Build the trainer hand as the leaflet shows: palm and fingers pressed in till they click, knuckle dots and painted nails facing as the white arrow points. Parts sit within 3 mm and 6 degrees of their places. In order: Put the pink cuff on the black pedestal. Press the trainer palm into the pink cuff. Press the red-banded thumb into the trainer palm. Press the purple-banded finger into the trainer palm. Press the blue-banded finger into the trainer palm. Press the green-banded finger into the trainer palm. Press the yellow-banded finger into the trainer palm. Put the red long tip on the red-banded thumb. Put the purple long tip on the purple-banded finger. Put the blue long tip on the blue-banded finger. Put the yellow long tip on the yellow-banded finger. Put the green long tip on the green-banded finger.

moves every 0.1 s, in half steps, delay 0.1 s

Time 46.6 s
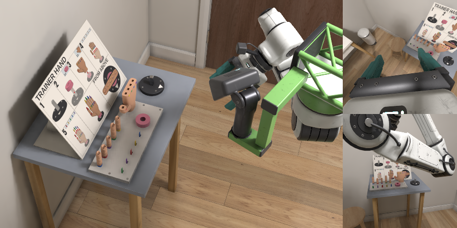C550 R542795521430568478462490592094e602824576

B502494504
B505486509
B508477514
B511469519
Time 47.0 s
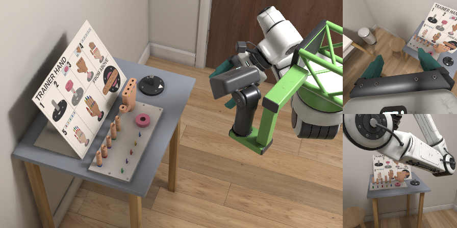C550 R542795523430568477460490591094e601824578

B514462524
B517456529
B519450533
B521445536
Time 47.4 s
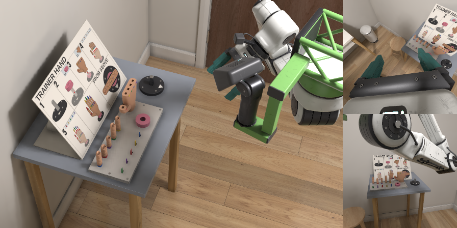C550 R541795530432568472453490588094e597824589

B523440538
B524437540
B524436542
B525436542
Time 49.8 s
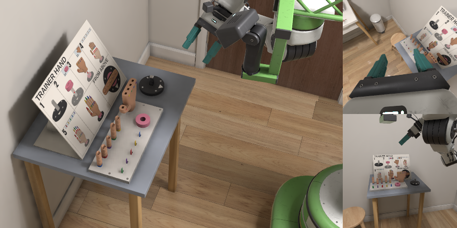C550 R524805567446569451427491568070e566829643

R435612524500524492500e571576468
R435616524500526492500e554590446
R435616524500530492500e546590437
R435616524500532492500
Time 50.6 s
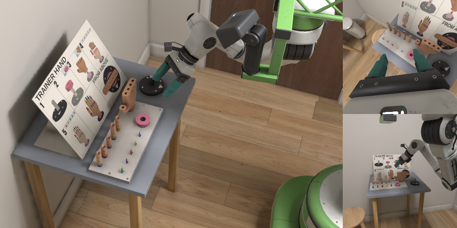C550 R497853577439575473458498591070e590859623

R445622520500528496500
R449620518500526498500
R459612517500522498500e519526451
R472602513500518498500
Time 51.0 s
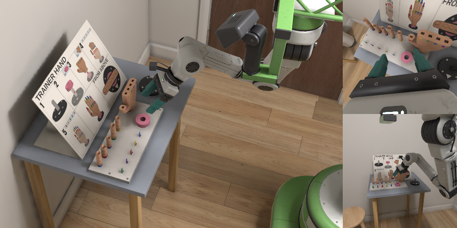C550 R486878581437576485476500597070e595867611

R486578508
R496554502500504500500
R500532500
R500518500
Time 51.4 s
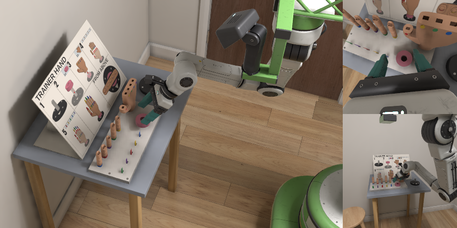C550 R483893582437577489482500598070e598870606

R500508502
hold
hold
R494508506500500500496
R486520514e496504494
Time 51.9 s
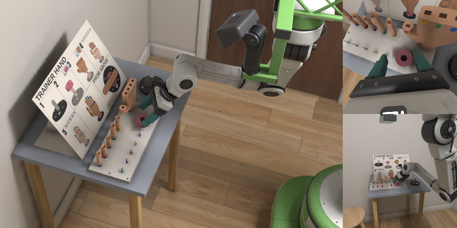C550 R483895582437577489482500598070e599870606

R488530512e498504492
R496532504
R500526502
R502520500
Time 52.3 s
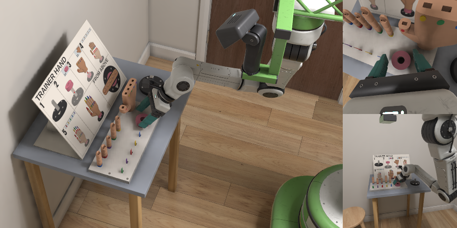C550 R481900584437577489482500598066e599870605

hold
R500502500
hold
R500500500500500500480
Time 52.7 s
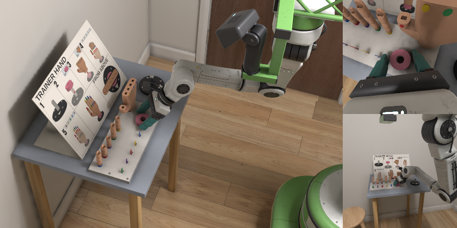C550 R481903584437577489482500598066e599870605

hold
hold
hold
hold
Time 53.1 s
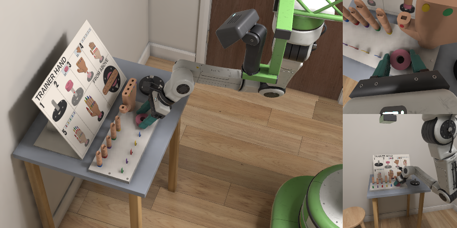C550 R481903584437577489482500598054e599870605

hold
hold
R500498500500500500490
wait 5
R500492500
R502482500
R504464504
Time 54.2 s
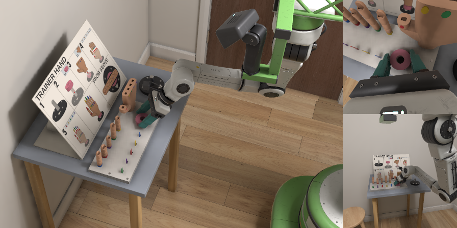C550 R481902584437577489482500598053e599870605

R510448512e502496508
R523434535e513490520
R536430561e525482537
R538436583e531474549
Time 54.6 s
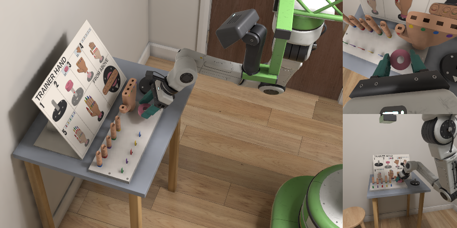C550 R484890589437577489482500598053e600869608

R533448595e528470551
R523460603e523468549
R513470608
R499482612
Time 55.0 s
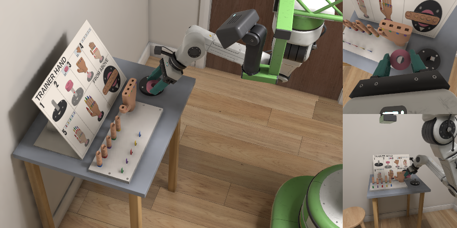C550 R491880609437577489482500598053e606863618

R489496610
R483520592
R484538568
R489546536
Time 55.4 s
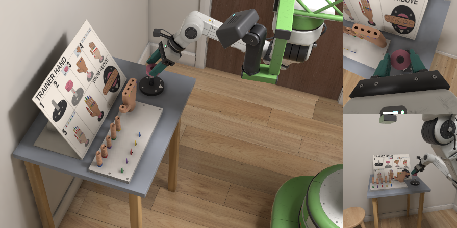C550 R488881630437577488482500598052e605856627

R496542512
R500530500
R502518500
hold
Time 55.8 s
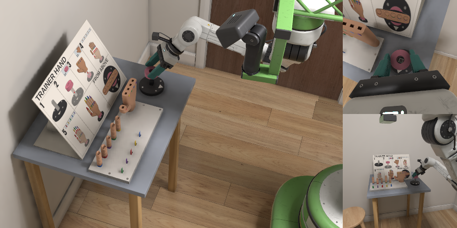C550 R487889633437577489482500598052e605857626

hold
hold
hold
R498506498e498508490
R498514496
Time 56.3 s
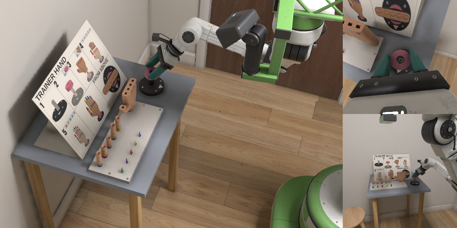C550 R487890633437577489482500598052e605858625

R498520496
R500518500
R500512500
hold
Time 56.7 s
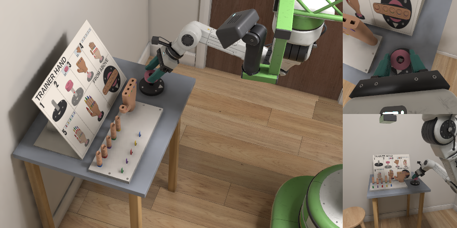C550 R487894633437577489482500598052e605859623

hold
hold
R500510498
R500522498
R500532500
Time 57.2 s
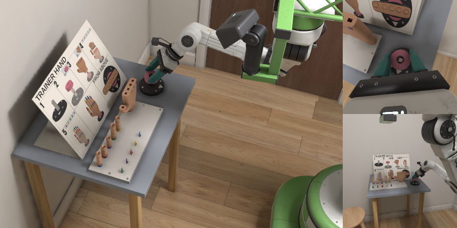C550 R487895633437577489482500598052e605860623

R498534500
R498530500
R500522498
R500514498
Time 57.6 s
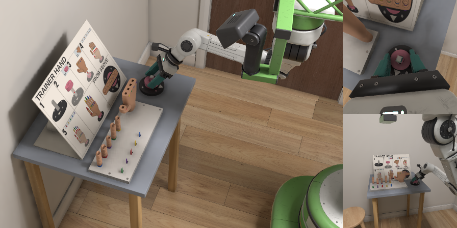C550 R487902633437577489482500598052e605861621

R500510498
hold
hold
hold
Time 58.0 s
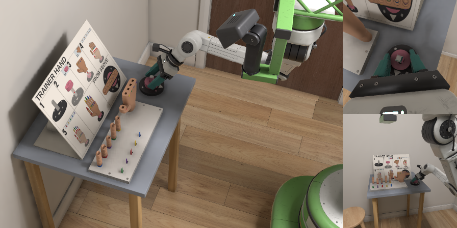C550 R487902633436576489482500598052e605862619

R498504498500500498515
R498502498
hold
hold
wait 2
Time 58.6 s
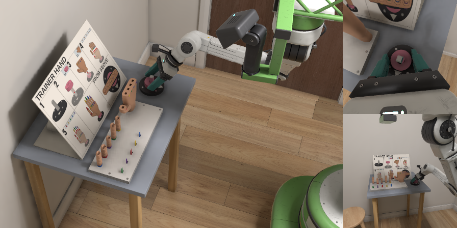C550 R487903632436576488482500598067e605862620

hold
hold
R502490500
R502482500
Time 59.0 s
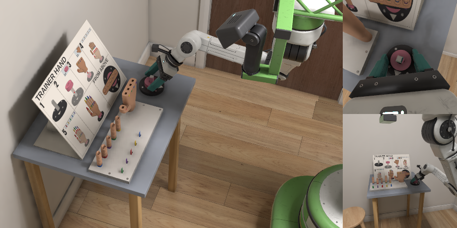C550 R487902632437576489482500598067e605862620

R500466500502496498500
R500450498502492496479
R498430494502480494500
R498418488504470492500
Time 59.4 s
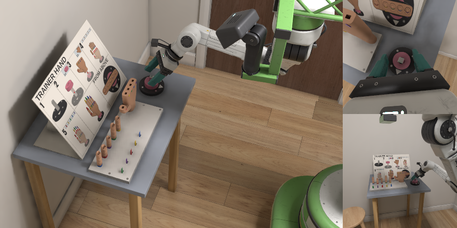C550 R487894632438578487478499598067e604859623

R494418484504464492500
R491424478504462494500e460450551
R487434472504462494500
R483440465502462494500
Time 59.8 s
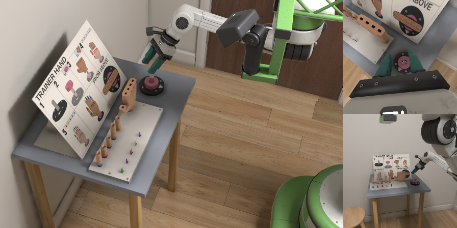C550 R486878628448581475454498589046e598848636

R479450461500462496500
R475458455500462496500
R472466449500462498500
R470474445500460500500
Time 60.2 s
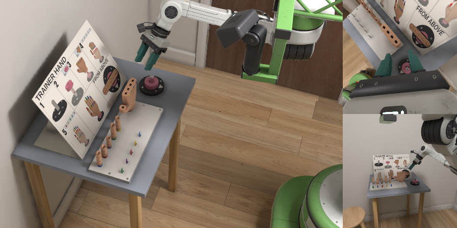C550 R481867620459583463431499572046e587839643

R466486441498460500500
R464498439496462500500
R466520439496462500500
R470540445496464502500
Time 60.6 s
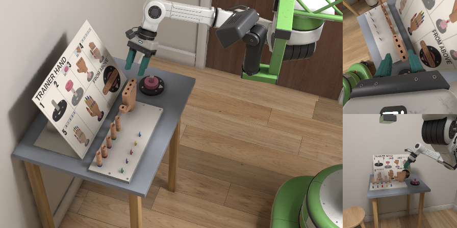C550 R474866607472583451413500550046e573833643

R479562461496470502500
R491574480496478502500
R496566494498488502500
R500548498
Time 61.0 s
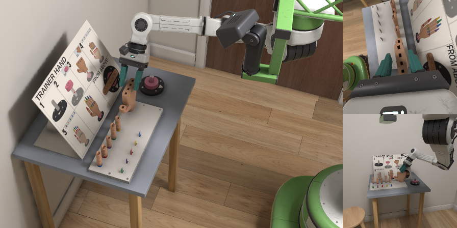C550 R470879600482581444405501532046e563836637

R500530500
R500518500
R500508500
hold
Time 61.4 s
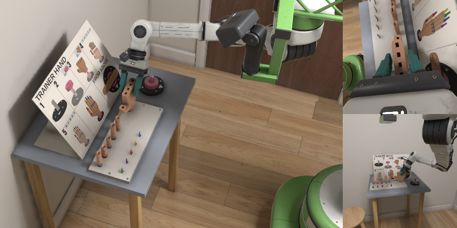C550 R470885600482581444405500531046e563838635

hold
hold
R500498500500500500475
hold
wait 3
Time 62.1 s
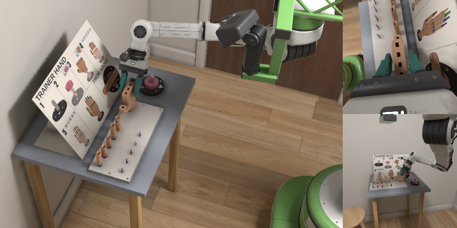C550 R470885600482581444405500531045e563838635

hold
hold
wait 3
R500494500
R502484500
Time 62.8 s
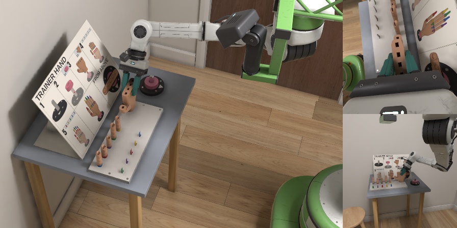C550 R470885600482581444405500531031e563838635

R502464502
R504446506
R515432524e513480520
R531426549
